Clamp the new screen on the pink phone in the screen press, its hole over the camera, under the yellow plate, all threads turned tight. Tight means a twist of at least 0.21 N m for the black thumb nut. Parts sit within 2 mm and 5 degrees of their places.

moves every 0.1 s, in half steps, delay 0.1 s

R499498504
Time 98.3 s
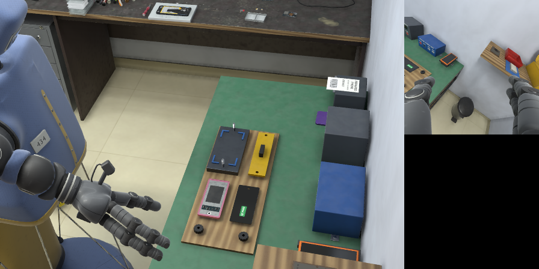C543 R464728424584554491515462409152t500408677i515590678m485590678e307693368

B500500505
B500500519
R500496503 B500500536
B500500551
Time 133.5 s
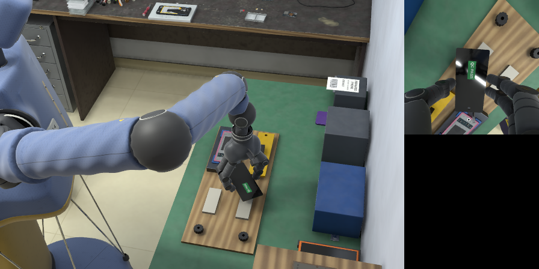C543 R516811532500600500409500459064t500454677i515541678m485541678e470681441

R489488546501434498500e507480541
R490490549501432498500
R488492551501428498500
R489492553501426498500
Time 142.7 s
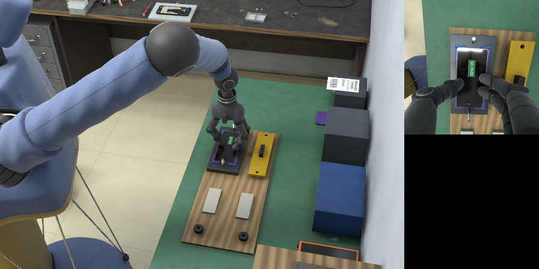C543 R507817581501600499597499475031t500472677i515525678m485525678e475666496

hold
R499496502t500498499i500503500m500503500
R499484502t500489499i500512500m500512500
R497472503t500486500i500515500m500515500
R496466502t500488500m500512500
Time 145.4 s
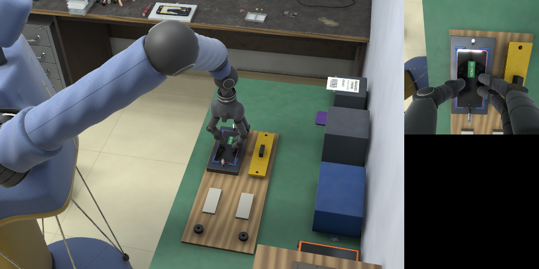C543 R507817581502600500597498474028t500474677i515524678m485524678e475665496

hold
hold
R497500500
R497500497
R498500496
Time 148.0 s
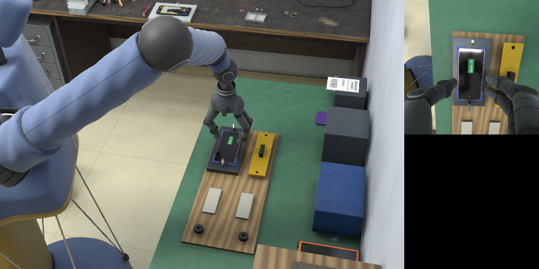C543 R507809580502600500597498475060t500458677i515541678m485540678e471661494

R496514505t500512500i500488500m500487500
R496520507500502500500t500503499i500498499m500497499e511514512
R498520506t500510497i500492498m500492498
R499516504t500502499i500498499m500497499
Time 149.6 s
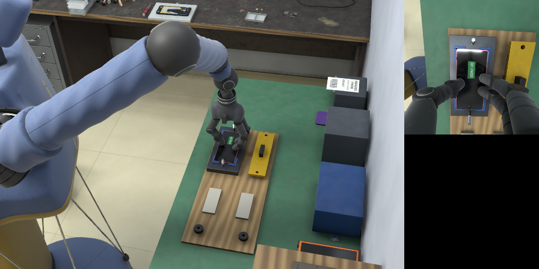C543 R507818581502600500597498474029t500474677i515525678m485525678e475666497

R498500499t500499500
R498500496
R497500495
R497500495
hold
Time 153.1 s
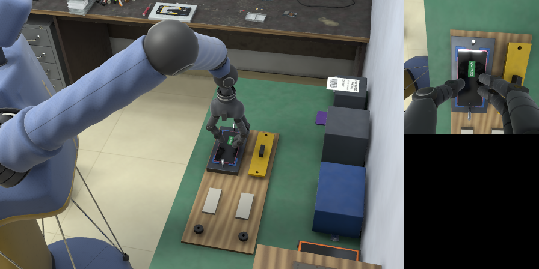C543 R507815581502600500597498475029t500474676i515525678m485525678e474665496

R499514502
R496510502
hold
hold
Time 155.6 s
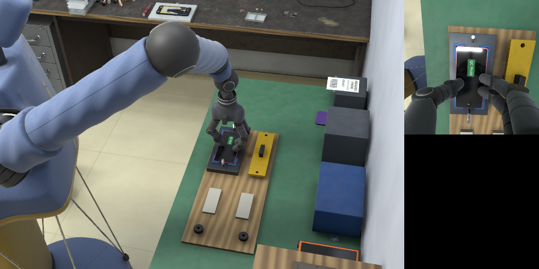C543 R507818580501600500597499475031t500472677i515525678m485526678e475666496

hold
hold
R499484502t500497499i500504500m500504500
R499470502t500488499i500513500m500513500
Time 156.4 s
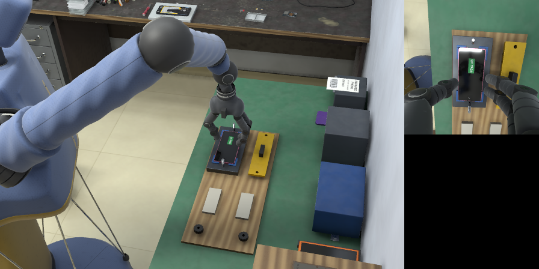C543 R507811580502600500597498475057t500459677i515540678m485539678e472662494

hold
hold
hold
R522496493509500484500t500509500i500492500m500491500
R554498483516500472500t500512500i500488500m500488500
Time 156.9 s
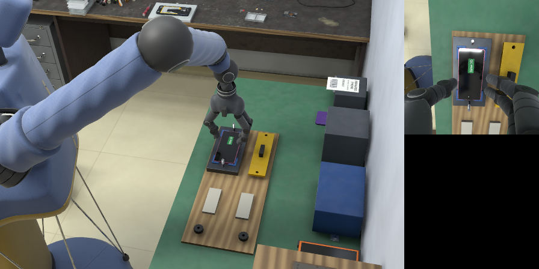C543 R507810580502600500597498475060t500458677i515541678m485540678e471661494

R587500472513500479500t500512500i500488500m500488500e505514454
R608504469502500494500t500503500i500498500m500498500e515524489
R603510478491500513500t500510497i500493498m500493498
R580512484487500528500t500502500i500499500m500499500
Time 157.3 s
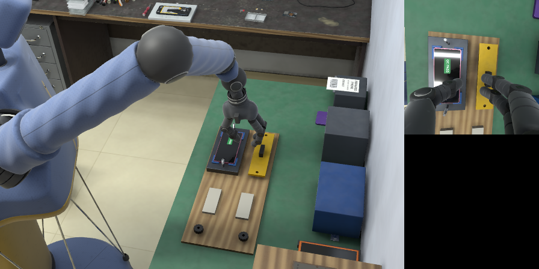C543 R524810575514599507596488475037t500470677i515529678m485529678e472663487

R541508493489500522500t500510497i500493498m500492498
Rt500499501i500499501m500499501
R496494499t500503500i500498500m500498500
Rt500507498i500494499m500494499
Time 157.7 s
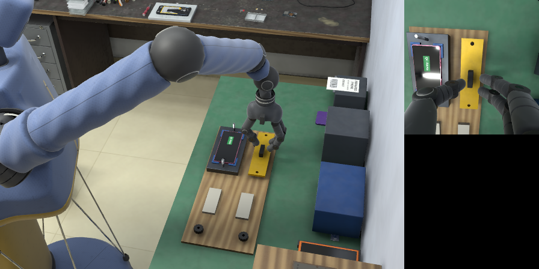C543 R535812573499600500597501475026t500477675i515525677m485524677e476668495

Rt500498501i500500501m500501501
Rm500502501
R499500504m500504501
R499500504t500497501
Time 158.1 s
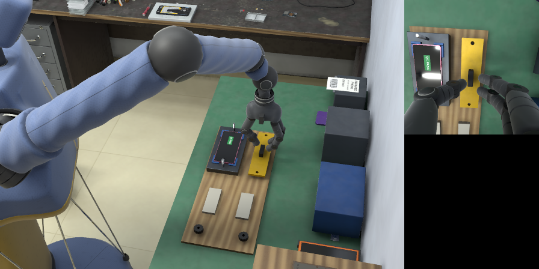C543 R535812573500600500597500475025t500476676i515524678m485524678e476668495

hold
hold
hold
R496506502
R496514502
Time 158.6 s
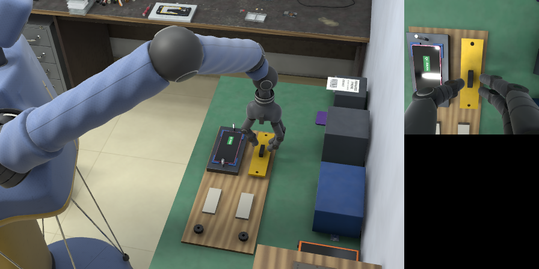C543 R535812573500600500597500475030t500474677i515525678m485526678e476668495

R496520502
R496518502
R496518502
R497514503
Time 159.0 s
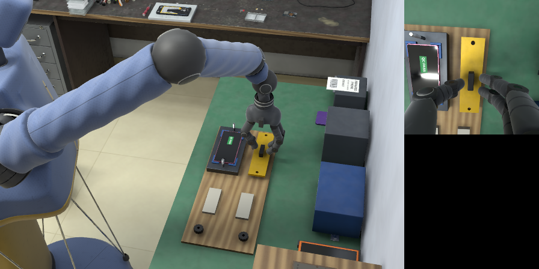C543 R535816573500600500597500475030t500473677i515525678m485526678e478670496

R499512502
R499508502
hold
hold
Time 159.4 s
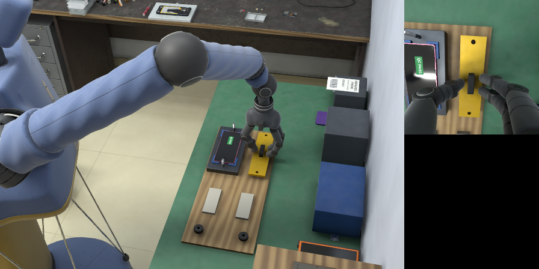C543 R535820573500600500597500475030t500473677i515525678m485526678e479672496

hold
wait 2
R496494499
hold
hold
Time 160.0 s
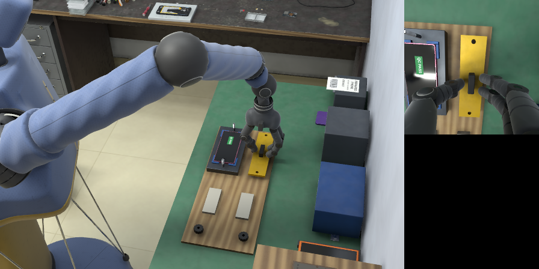C543 R534819573500600500597500475030t500473677i515525678m485526678e479672496

R499498502
hold
Rt500504500i500496500m500497500
Rt500505500i500489500m500489500
Rt500505500i500494500
Rt500505500i500494500m500495500
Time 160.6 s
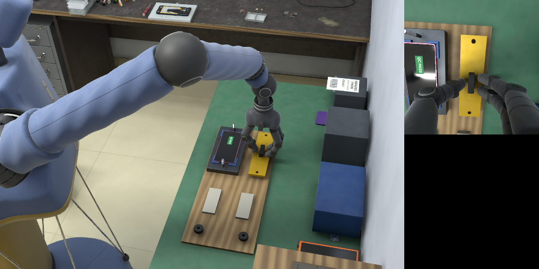C543 R534819573500600500597500475024t500476677i515522678m485523678e479672496

Rt500505500i500496500m500497500
Rt500501499i500498499
Rt500506498i500494498m500494498
Rt500510496i500492497m500490497
Rt500512496i500491497
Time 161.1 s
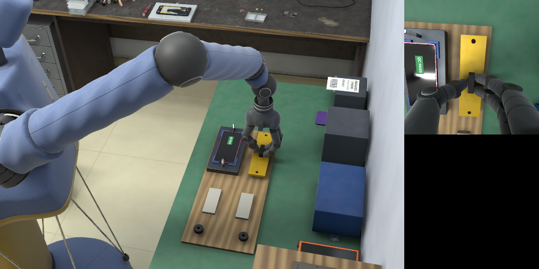C543 R534819573500600500597500475011t500482676i515515678m485515678e479672496

Rm500491497
R499492502t500510496
R499484502t500509497i500493498m500492497
R499474502t500508497i500494498m500493497
R496466502t500507497
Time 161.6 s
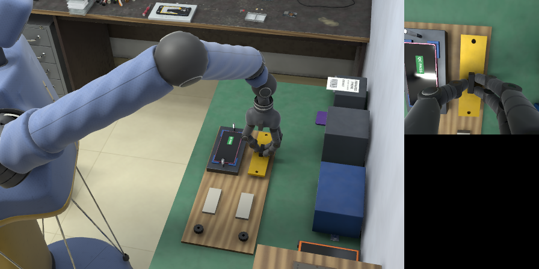C543 R535818573500600500597500475009t500483676i515514678m485514678e478671495

R496462502i500495498m500494498
R499466502t500506498
R500472503
R497484503
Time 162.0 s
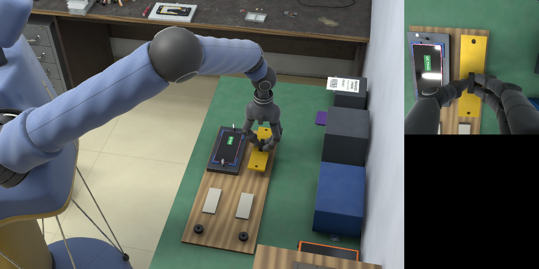C543 R534812573500600500597500475010t500482676i515515678m485514678e476668494

R497492503i500496499
Rt500506498m500495498
hold
R496494502t500505498
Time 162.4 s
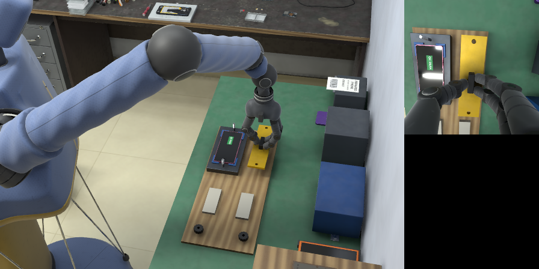C543 R534810573500600500597500475010t500482676i515515678m485514678e475667494

R485486505i500496498m500496498
R468474510t500504498
R443470517i500497498
R422472523t500505498
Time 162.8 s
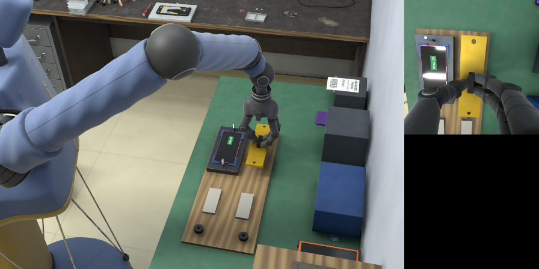C543 R531808574500600500597500475010t500482676i515515678m485515678e474665494

R410482526t500507497i500496498m500494498
R410492526499498502500t500509497i500494498m500493498e489484504
R425502523e496492507
R446508517t500509497i500493498m500492497e502502507
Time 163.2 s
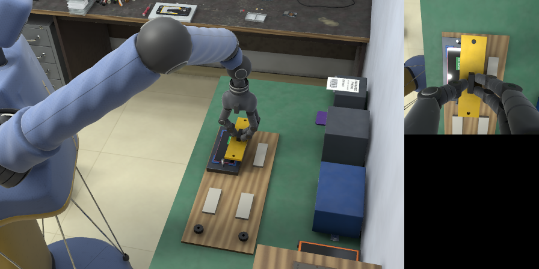C543 R514805578501600500597499475010t500482676i515515678m485514678e470660493

R471506509e504506501
Rt500507497i500494498m500493497e504506498
Ri500495498
Rt500506498m500494498
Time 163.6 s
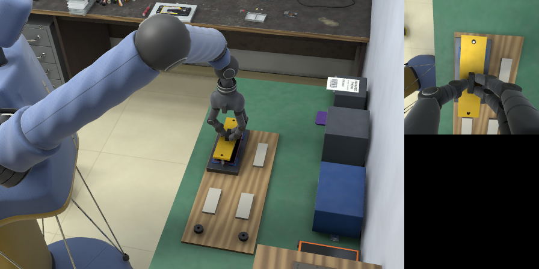C543 R507806580500600500597500476010t500482676i515515678m485514678e470659494

R499498502i500496498
R499500502504500498500m500495498
R499500502507498495500
R497500500i500496499
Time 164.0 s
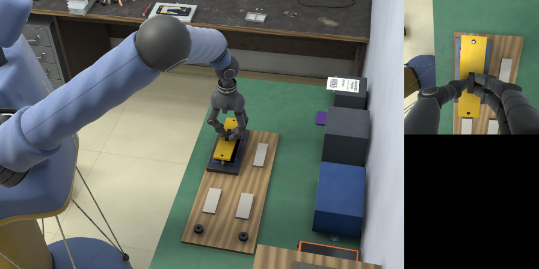C543 R507807581500600501597500476010t500482676i515515678m485514678e471660493

R497500503
hold
hold
R497496500
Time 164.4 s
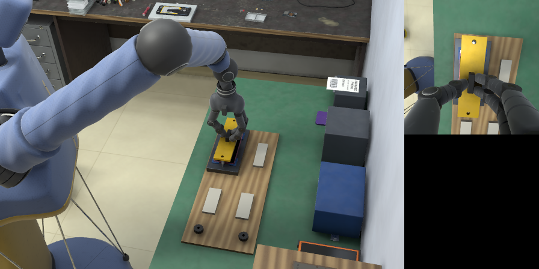C543 R507807581502600503597499477010t500482676i515515678m485514678e471661491

Rt500505498
hold
Rm500495498
hold
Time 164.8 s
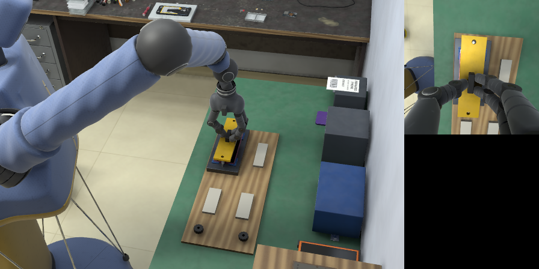C543 R507807580502600503597499477010t500482676i515515678m485514678e471660491

hold
R499498502
R499500502
R497502503
R497504503
R499504502
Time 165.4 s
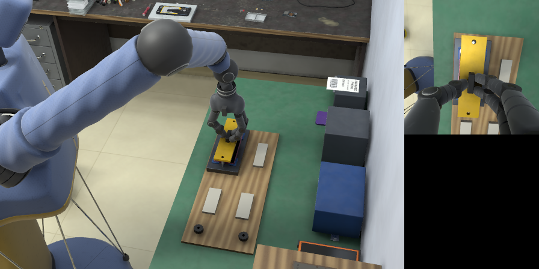C543 R507808580502600503597499477010t500482676i515515678m485514678e471661491

R499502502
R499500502
hold
hold
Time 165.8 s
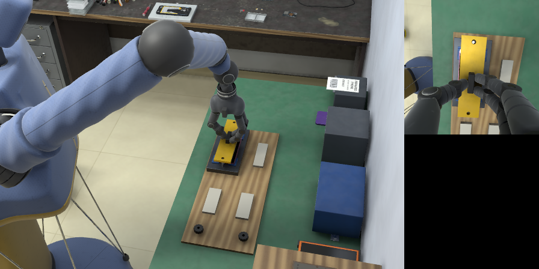C543 R507810580502600503597499477010t500482676i515515678m485514678e472662491

hold
R496504502
R496512502
R497518500
R499516502
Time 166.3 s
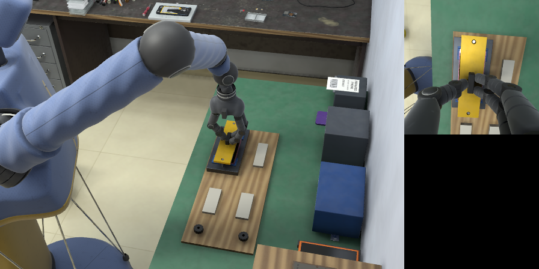C543 R507811580502600503597499477010t500482676i515515678m485514678e473663492

R497512503
R497504503
R497500500
hold
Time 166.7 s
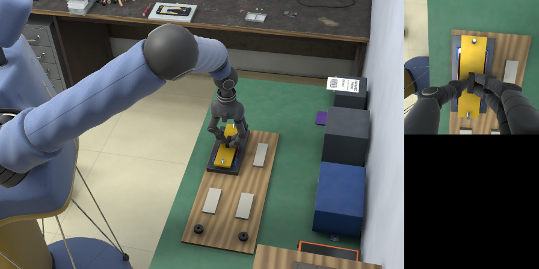C543 R507815581502600503597499477010t500482676i515515678m485514678e474665492

hold
R499496502
R499498502t500504499i500497499m500496499
Rt500501500i500499500m500499500
Rt500499500i500501500m500501500
Rt500498500i500502500m500502500
Rt500497500i500504500m500504500
Rt500496500i500505500m500505500
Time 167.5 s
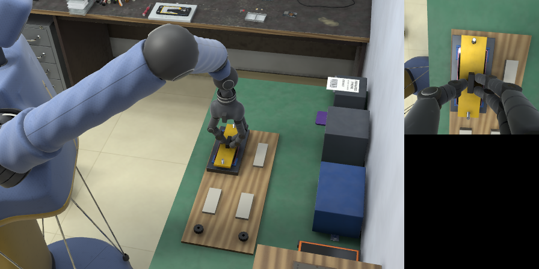C543 R507815580502600503597499477013t500480677i515516678m485515678e474665492

Rt500489500i500513500m500513500
Rt500491500
hold
hold
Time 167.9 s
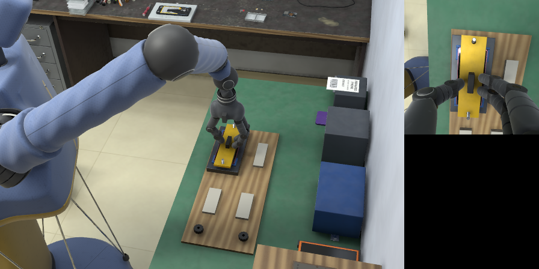C543 R507815580502600503597499477032t500471677i515526678m485525678e474665492

hold
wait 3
R497496503
R497492503
R499484502
